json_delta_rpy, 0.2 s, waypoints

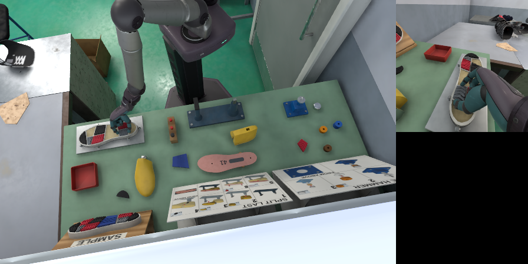R 193 -516 897, 48 -26 -84, -45 -89 1, 24, tips 15 20 124, 15 74 126, 7 44 66, -10 42 59, -22 41 53. Base. Camera 779 -410 1999, -32 15 -93, 56 83 -6

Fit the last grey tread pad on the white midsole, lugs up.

{"arm": {"position": {"x": 0.4, "y": 0.1, "z": -0.5}, "rotation": {"roll": 0.2, "pitch": 0.0, "yaw": -0.1}, "grip": 0.10, "thumb": {"thumb_x": 0.5, "thumb_y": 1.5, "thumb_z": 0.0}, "index": {"index_x": 0.0, "index_y": -1.5, "index_z": 0.0}, "middle": {"middle_x": 0.0, "middle_y": 0.0, "middle_z": -0.3}, "ring": {"ring_x": 0.0, "ring_y": 0.5, "ring_z": -0.5}, "little": {"little_x": 0.7, "little_y": 0.1, "little_z": 0.6}}}
